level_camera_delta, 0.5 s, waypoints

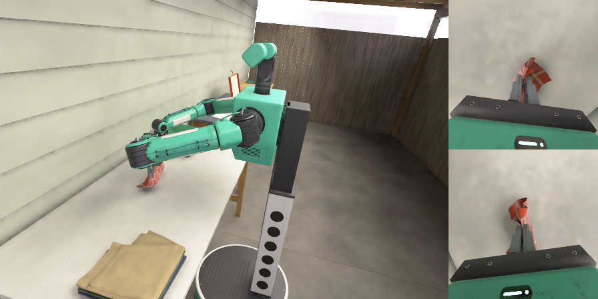R -323 728 1441, 0 100 0, 100 0 -3, 3. L -327 740 1253, 1 100 1, -100 1 3, 7. Base. Camera 845, 4 40 92, 100 -10 0

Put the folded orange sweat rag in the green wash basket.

R484372557500519499498 L453362561500519500497 B500500500
